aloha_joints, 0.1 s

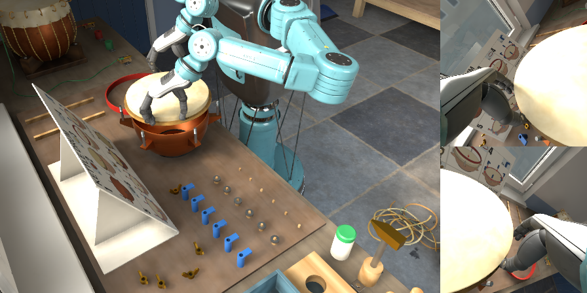R joints 126 -14 -96 99 86 -104 138, 406 86 196, 0 -1 -100, 87 -50 0, 59, tips 13 10 124, 19 85 125, 4 84 125. L joints 101 76 -77 124 77 -67 31, 503 289 197, 1 0 -100, -94 34 0, 60, tips 11 -10 124, 19 -84 125, 4 -84 125. Torso joints 192. Base. Camera 769 1034 790, -37 -65 -67, -87 50 -1
[1.770, 1.320, -1.351, 2.167, 1.336, -1.163, 0.549, 0.62, 0.011, -0.010, 0.124, 0.019, -0.084, 0.125, 0.004, -0.084, 0.125, 2.201, -0.243, -1.684, 1.721, 1.506, -1.819, 2.417, 0.62, 0.013, 0.010, 0.124, 0.019, 0.085, 0.125, 0.004, 0.084, 0.125, 0.192, 0.000, 0.000, 0.000]

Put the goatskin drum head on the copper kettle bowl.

[1.771, 1.316, -1.352, 2.173, 1.340, -1.164, 0.552, 0.61, 0.015, -0.010, 0.124, 0.021, -0.084, 0.125, 0.004, -0.083, 0.125, 2.200, -0.242, -1.680, 1.717, 1.501, -1.811, 2.413, 0.61, 0.015, 0.010, 0.124, 0.021, 0.084, 0.125, 0.004, 0.083, 0.125, 0.192, 0.000, 0.000, 0.000]
